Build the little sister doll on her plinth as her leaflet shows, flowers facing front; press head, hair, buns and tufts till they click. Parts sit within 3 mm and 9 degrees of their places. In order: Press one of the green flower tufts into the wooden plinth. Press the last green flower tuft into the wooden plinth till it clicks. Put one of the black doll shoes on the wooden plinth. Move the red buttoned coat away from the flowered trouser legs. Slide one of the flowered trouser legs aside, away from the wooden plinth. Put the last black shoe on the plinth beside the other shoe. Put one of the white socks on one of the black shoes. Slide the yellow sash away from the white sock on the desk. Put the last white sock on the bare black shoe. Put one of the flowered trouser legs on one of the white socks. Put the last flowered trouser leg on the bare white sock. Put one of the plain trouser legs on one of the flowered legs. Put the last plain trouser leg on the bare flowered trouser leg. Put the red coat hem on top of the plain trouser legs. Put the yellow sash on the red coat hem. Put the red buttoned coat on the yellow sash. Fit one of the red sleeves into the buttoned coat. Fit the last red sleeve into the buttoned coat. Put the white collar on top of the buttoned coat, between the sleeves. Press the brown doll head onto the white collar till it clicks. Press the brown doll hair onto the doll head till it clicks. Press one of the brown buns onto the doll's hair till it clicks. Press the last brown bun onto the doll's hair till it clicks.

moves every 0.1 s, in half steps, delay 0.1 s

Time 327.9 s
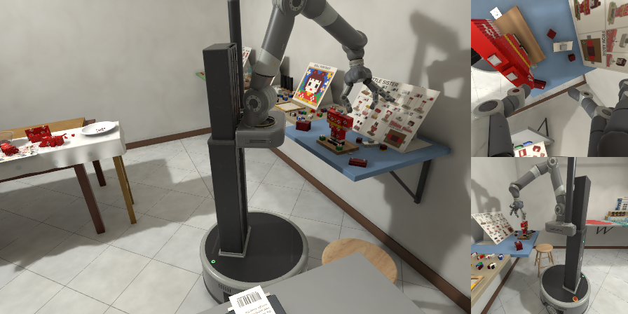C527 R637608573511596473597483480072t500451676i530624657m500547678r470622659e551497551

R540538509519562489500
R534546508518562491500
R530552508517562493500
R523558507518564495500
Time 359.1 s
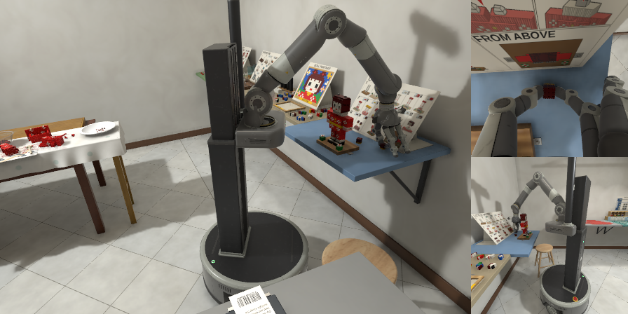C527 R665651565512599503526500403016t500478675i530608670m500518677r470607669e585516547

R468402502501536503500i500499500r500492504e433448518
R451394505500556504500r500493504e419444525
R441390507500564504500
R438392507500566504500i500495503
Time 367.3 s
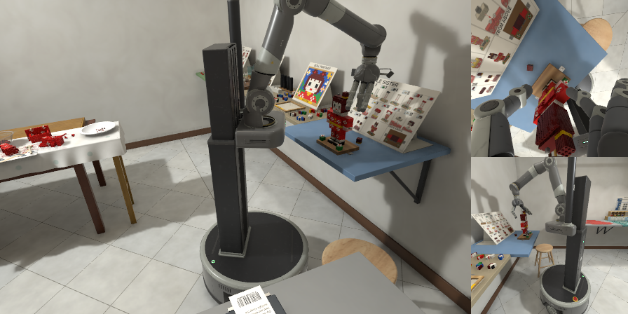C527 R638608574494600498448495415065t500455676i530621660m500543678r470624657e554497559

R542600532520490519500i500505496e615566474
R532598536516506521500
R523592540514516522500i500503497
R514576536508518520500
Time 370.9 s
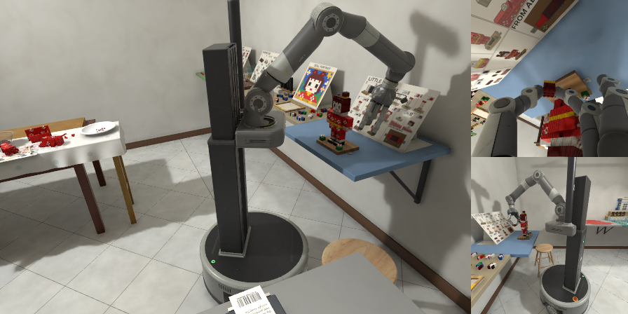C527 R651625581476594523462513408017t500478675i530597676m500518677r470601674e582514550

R495382478512482490500i500498500
R477384493503496499500
R455392509496514509500r500498501
R434414530486534520500
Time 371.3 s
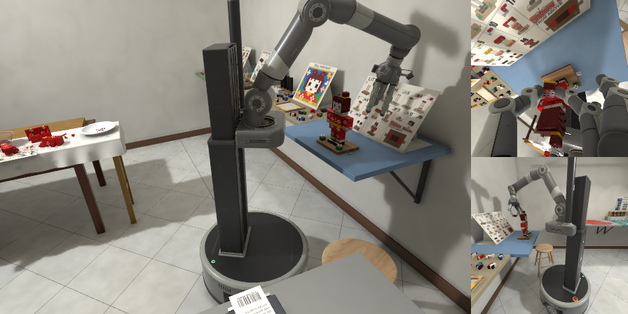C527 R649599577480594527474521406017t500478675i530594676m500518677r470598675e569505549

R415438541480552528500
R404454542481562524500
R397464532488566516500
R398478521495568511500
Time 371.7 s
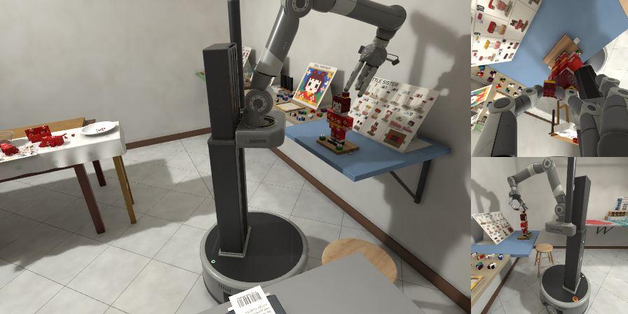C527 R632584584475594524441505420017t500478675i530594676m500518677r470597676e553497556

R412496512499562506500
R445520507501536503500
R481534502501512503500
R503526499
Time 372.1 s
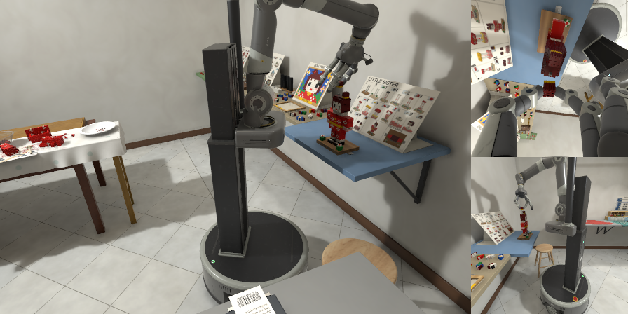C527 R614582588484594531413501450017t500478675i530594676m500518677r470597676e531492560

R503510499
hold
hold
hold
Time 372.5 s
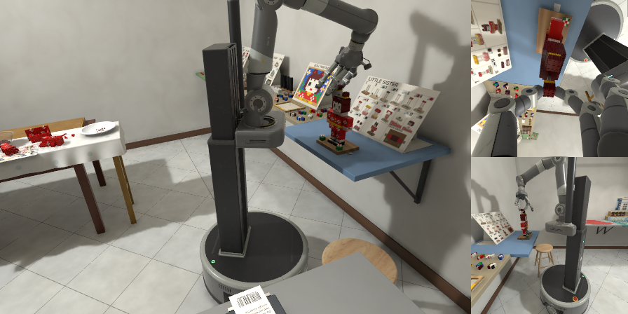C527 R614586588483593532413500451017t500478675i530594676m500518677r470597676e532492559

hold
R499502497498508499500
R499504497498516499500
R498504499498512499500
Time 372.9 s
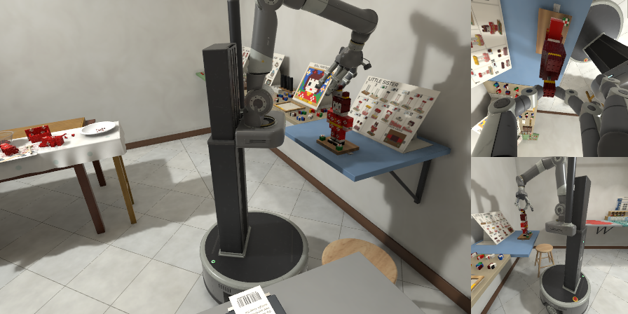C527 R614586588483593531412500453017t500478675i530594676m500518677r470597676e531492560

R500506500
R500512500
R500516500
R500516500
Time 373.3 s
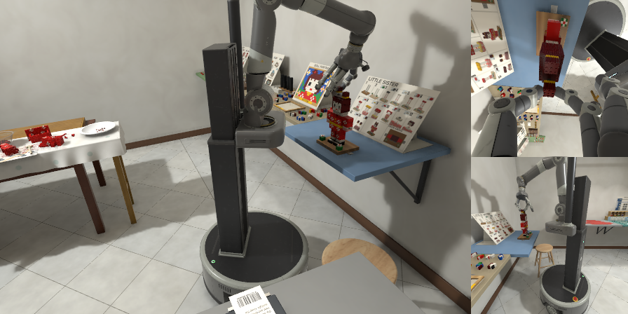C527 R614588588485594532409500458017t500478675i530594676m500518677r470597676e531492560

R500516500
R500514500
R501514498
R499516497
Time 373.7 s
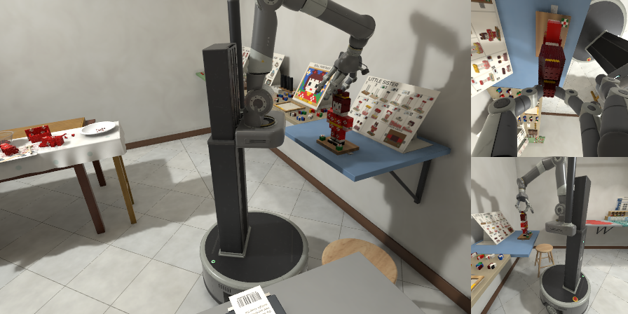C527 R614591588485594532409500458017t500478675i530594676m500518677r470597676e532492560

R498518499
R498518499500500500500
R499514497
R501508498
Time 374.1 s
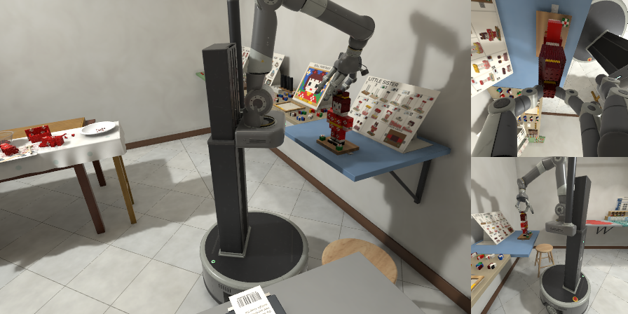C527 R614592588486594532409501458016t500478675i530594676m500518677r470597676e532492560

R501500498
R499498497
R499496497
hold
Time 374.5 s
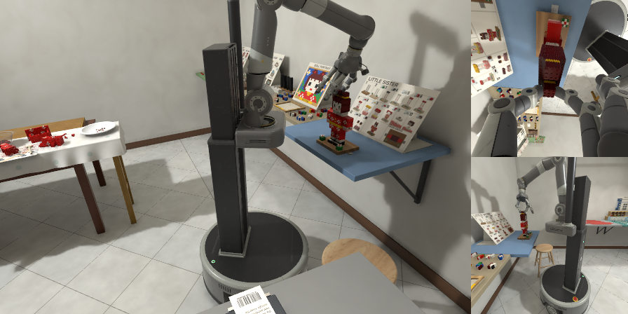C527 R614591588486594532409500458016t500478675i530594676m500518677r470597676e532492560

hold
hold
R500494500
R500490500
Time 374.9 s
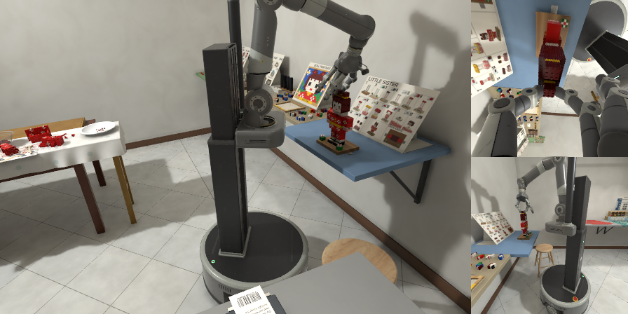C527 R614591587485594532409500458017t500478675i530594676m500518678r470597676e531492560

R500492500
hold
R502498501
hold
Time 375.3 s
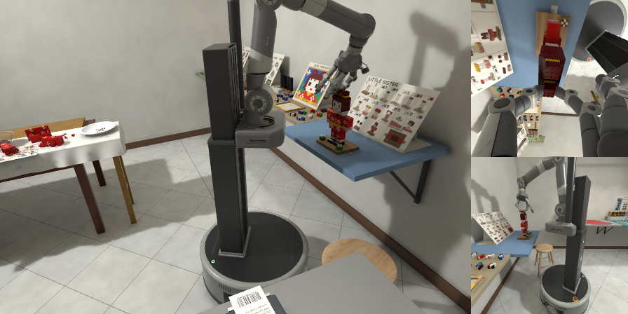C527 R614590587486594532409500458017t500478675i530594676m500518678r470597676e531492560

hold
R500504500t500516494m500474488
R500508500t500505498m500491497
Rt500499500m500501500
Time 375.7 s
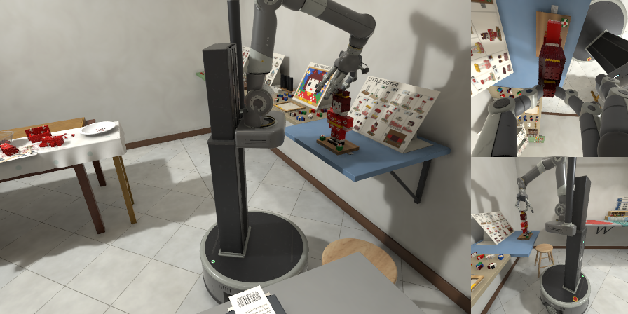C527 R614590588485594532409500458017t500477675i530594676m500518678r470597676e531492560

R498496499t500498500m500502500
R498474499t500497500m500503500
R500454500501496498500t500496500m500503500
R499456502502478492500t500488500i500514493m500513500r500514492
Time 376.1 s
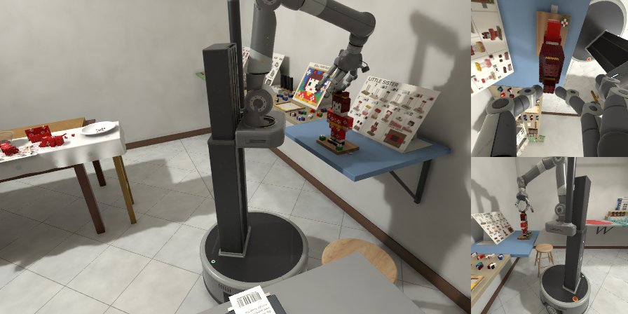C527 R614587588486594532409501458023t500475675i530594676m500521678r470597676e531492560

R496470503503456484500t500480500i500520489m500521500r500517490
R497482505505442480500t500481500m500521500r500516490
R496490507504434478500t500487500i500515490r500514490
R496496507504432478500i500512491r500512491
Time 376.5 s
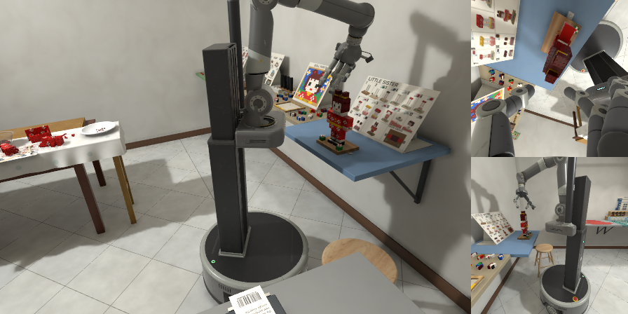C527 R614581588487595530430513429061t500457676i530613666m500542678r470613666e527492560

R495498506504432478500i500509493r500509493
R496498504503434479500i500505496
R497496505503434479500r500502498
R497496505503432479500
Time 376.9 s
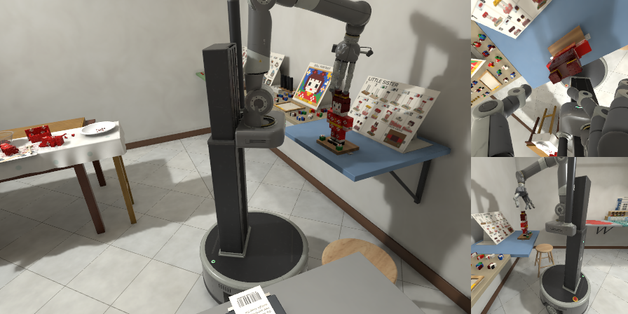C527 R613580590489596526478523405069t500453676i530624657m500545678r470624658e525492561

R495498506503432481500
R496498507503432481500
R496498507504432482500i500501499
R494498508502432483500
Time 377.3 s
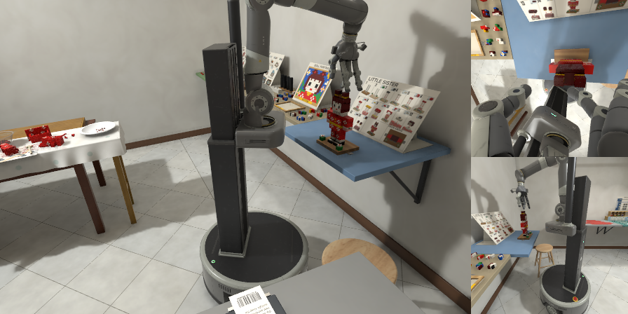C527 R612580591491597522533524409069t500453676i530624658m500545678r470624657e523491561

R493498510502432483500
R492498512502432483500
R491500513501430485500
R488500516501430485500
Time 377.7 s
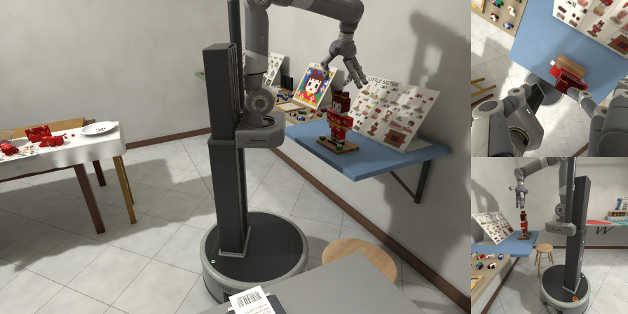C527 R610579593492598519577518439069t500453676i530623658m500545678r470624657e521491562

R486500520503432486500
R480502523502432487500
R477504529499430488500
R471506537499430488500
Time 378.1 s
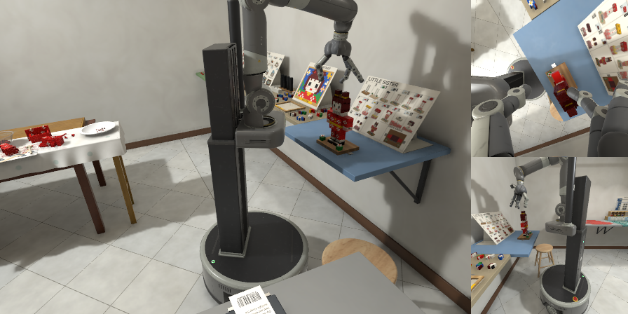C527 R607580598493599516599509488069t500453676i530623658m500545678r470624657e518491562

R462506546501430489500
R452508552501430489500
R448510555500430491500
R455508547500432491500
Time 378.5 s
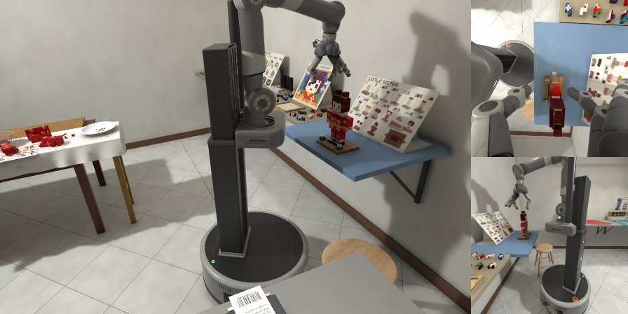C527 R598582609494599512591500541069t500453676i530623658m500545678r470624657e514492562

R464506533500432491500e484500501
R471502522501430494500e487500503
R476500517501430494500e490502497
R480500514499430493500
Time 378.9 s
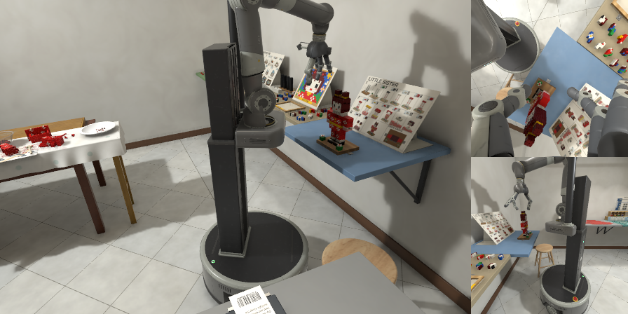C527 R590583616495599509557495582069t500453676i530623658m500545678r470624657e510492561

R481498511499430493500
R483498507499430493500i500502498
R484498505499430493500
R485498504498430495500
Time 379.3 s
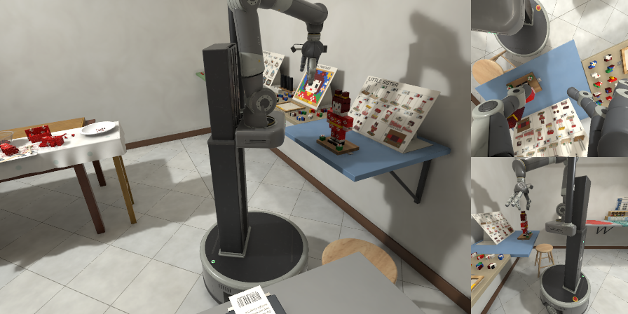C527 R586582618497600506505494600069t500453676i530623658m500545678r470624657e509492560

R485498504498430495500
R487498503496430494500
R488496501496430496500
R489496499496432498500
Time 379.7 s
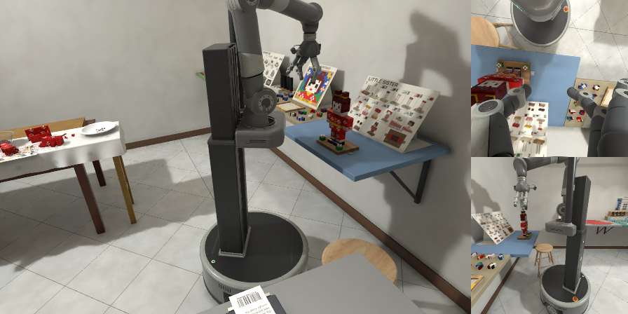C527 R583582618499600503452497588069t500453676i530623659m500545678r470624657e507492558

R491498500496438498500
R491498500496454498500
R494498499498470499500
R498500499500486500500
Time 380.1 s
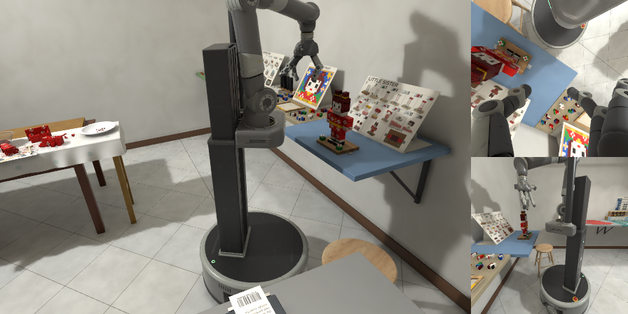C527 R581581618500600500421500561069t500453676i530623659m500545678r470624657e507492556

R501500498500496500500
hold
hold
hold
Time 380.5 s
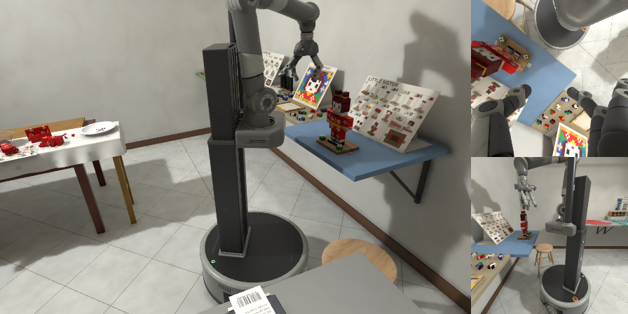C527 R581581618500600500418500557069t500453676i530623659m500545678r470624657e507493556

hold
hold
hold
hold
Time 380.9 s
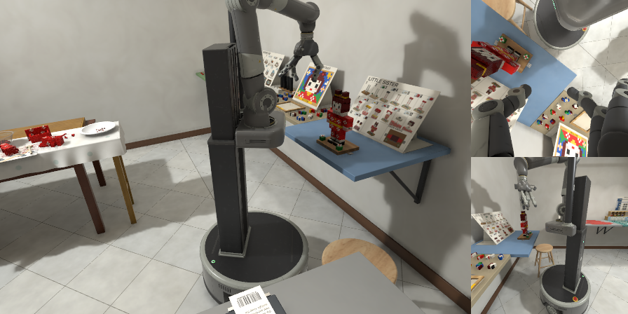C527 R581581618500600500418500558069t500453676i530623659m500545678r470624657e507492556

hold
hold
hold
hold
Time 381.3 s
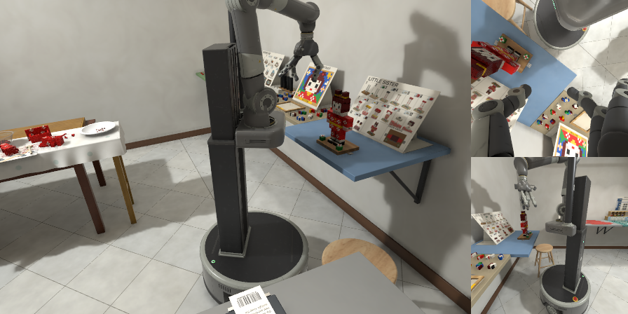C527 R581581618500600500418500558069t500453676i530623659m500545678r470624657e507492556

done
